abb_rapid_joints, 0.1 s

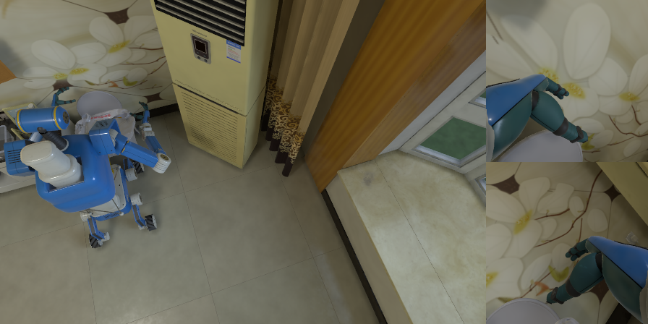R joints -37 48 -6 117 69 30 54, 421 -366 574, 81 58 0, 57 -80 17, 84, tips 15 -2 125, 21 96 126, 4 99 125. L joints 19 36 -32 119 9 -21 108, 561 3 705, 26 -96 -11, -95 -23 -21, 85, tips 15 3 125, 21 -95 127, 4 -98 125. Torso joints 268. Base. Camera -937 -635 2406, 37 -16 -91, -32 -95 3
T_ROB_R: MoveAbsJ [-37.2,48.1,-5.8,117.3,68.8,29.7,53.6], vmax, fine, tool0;
T_ROB_R: g_MoveTo 84.3;
T_ROB_R: Set_thumb [15.3,-1.8,125.0];
T_ROB_R: Set_index [21.1,95.9,125.7];
T_ROB_R: Set_middle [4.1,99.0,125.3];
T_ROB_L: MoveAbsJ [18.6,35.7,-31.8,119.1,8.9,-20.7,108.4], vmax, fine, tool0;
T_ROB_L: g_MoveTo 84.7;
T_ROB_L: Set_thumb [15.3,3.3,124.7];
T_ROB_L: Set_index [20.8,-94.9,127.3];
T_ROB_L: Set_middle [4.1,-98.0,125.3];
Set_torso [267.9];
Set_base [0.0,0.0,0.0];

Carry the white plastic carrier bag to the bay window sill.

T_ROB_R: MoveAbsJ [-36.2,58.6,-8.4,115.1,62.5,32.0,61.9], vmax, fine, tool0;
T_ROB_R: g_MoveTo 83.8;
T_ROB_R: Set_thumb [15.3,-2.9,125.0];
T_ROB_R: Set_index [21.1,96.9,125.7];
T_ROB_R: Set_middle [4.1,98.0,125.3];
T_ROB_L: MoveAbsJ [15.9,36.7,-31.9,127.9,7.1,-35.4,108.3], vmax, fine, tool0;
T_ROB_L: g_MoveTo 80.6;
T_ROB_L: Set_thumb [15.3,-0.7,124.7];
T_ROB_L: Set_index [20.8,-99.9,126.3];
T_ROB_L: Set_middle [4.1,-93.0,125.3];
